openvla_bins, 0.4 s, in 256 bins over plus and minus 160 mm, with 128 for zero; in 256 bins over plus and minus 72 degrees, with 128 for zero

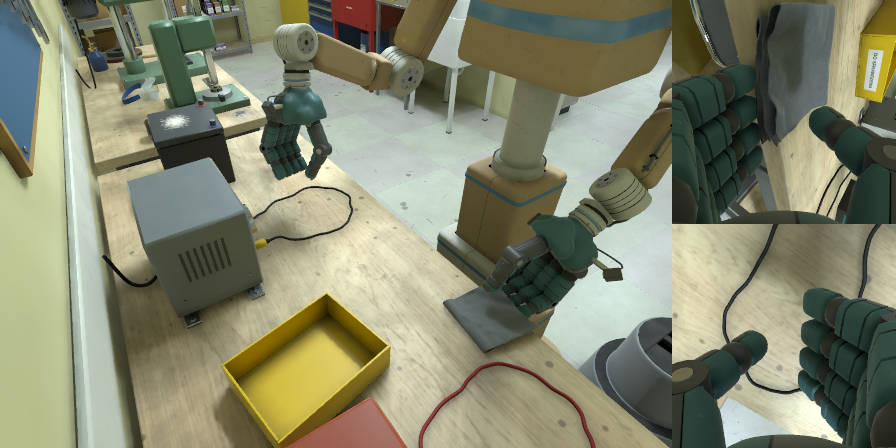R -84 -135 930, 0 92 40, -86 -20 47, 30, tips 0 -29 180, 43 26 183, 14 26 183, -14 26 183, -43 26 183. L 323 124 762, -72 67 17, -59 -47 -65, 46, tips 0 37 181, 43 -34 184, 14 -34 184, -14 -34 184, -43 -34 184. Camera 1514, -6 -78 -63

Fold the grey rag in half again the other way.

128 128 128 128 128 128 49 128 128 128 128 128 128 128 128 128 128 128 128 128 128 128 127 118 121 128 128 128 75 128 128 128 128 128 128 128 128 128 128 128 128 128 128 128
